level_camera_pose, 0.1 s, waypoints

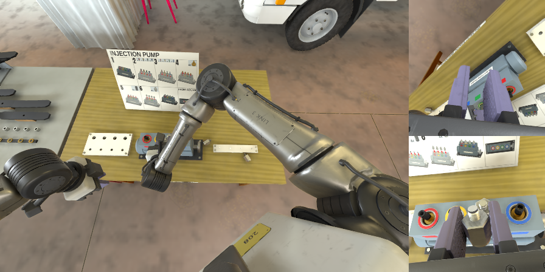R -158 561 205, -5 48 87, 100 0 6, 29. L -318 467 43, 0 100 0, -56 0 83, 20. Base. Camera 786, 0 93 38, 100 0 0
R461640301495548587600500506029 L420617261500600500444500583020 B500500500

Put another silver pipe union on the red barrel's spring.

R450639305494532595600501507001
